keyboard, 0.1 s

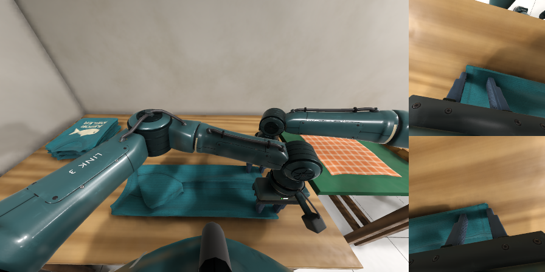R 187 412 313, 0 100 0, 100 0 -1, 38. L 184 411 175, 1 100 0, -100 1 1, 40. Base. Head 3 39. Camera 1209, 0 63 78, 100 0 0

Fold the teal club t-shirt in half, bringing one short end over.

R> a1 x10 L> a1 x10
